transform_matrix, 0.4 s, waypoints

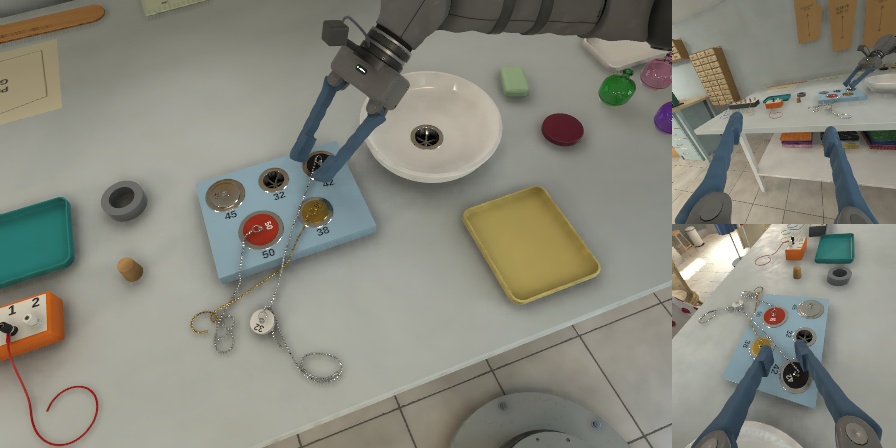R 636 -263 58, 41 67 -62, 85 -53 -1, 34. L 489 322 147, 77 -63 -7, -61 -70 -35, 124. Camera 472 110 572, 18 -47 -86, -96 -28 -4
right matrix: 0.332 0.850 0.409 0.636 0.525 -0.527 0.668 -0.263 0.783 -0.008 -0.621 0.058; gripper: 0.034
left matrix: -0.175 -0.615 0.769 0.489 -0.316 -0.705 -0.635 0.322 0.933 -0.354 -0.071 0.147; gripper: 0.124

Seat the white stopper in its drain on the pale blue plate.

right matrix: 0.208 0.970 0.125 0.640 0.630 -0.231 0.742 -0.087 0.748 -0.075 -0.659 0.073; gripper: 0.042
left matrix: -0.175 -0.615 0.769 0.489 -0.316 -0.704 -0.636 0.322 0.932 -0.354 -0.071 0.147
